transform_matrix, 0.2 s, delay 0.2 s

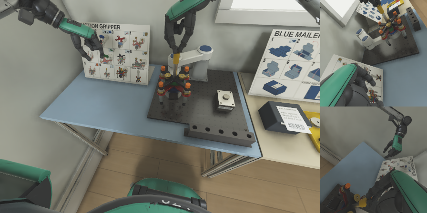R 511 40 292, 0 1 -100, 0 100 1, 0, tips 15 38 124, 24 51 126, 6 51 125, -10 40 66, -22 39 60. L 542 379 216, 0 0 -100, -45 89 0, 21, tips 15 -22 124, 15 -72 126, 6 -43 74, -10 -40 66, -22 -39 60. Base. Head 11 45. Camera 140 16 478, 59 14 -80, 19 -98 -3
right matrix: -1.000 -0.002 0.000 0.511 -0.002 1.000 0.008 0.040 0.000 0.008 -1.000 0.292; gripper: 0.000; thumb: 0.015 0.038 0.124; index: 0.024 0.051 0.126; middle: 0.006 0.051 0.125; ring: -0.010 0.040 0.066; little: -0.022 0.039 0.060
left matrix: -0.894 -0.448 0.003 0.542 -0.448 0.894 0.002 0.379 -0.003 0.000 -1.000 0.216; gripper: 0.021; thumb: 0.015 -0.022 0.124; index: 0.015 -0.072 0.126; middle: 0.006 -0.043 0.074; ring: -0.010 -0.040 0.066; little: -0.022 -0.039 0.060
base: 0.000 0.000 0.000
head: 0.194 0.784

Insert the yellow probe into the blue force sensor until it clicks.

right matrix: -1.000 -0.001 -0.001 0.511 -0.001 1.000 0.007 0.040 0.001 0.007 -1.000 0.276; gripper: 0.001; thumb: 0.016 0.044 0.123; index: 0.023 0.047 0.124; middle: 0.006 0.048 0.124; ring: -0.010 0.040 0.065; little: -0.021 0.039 0.059
left matrix: -0.894 -0.448 0.003 0.542 -0.448 0.894 0.002 0.378 -0.003 0.001 -1.000 0.216; middle: 0.006 -0.044 0.074; little: -0.021 -0.039 0.060
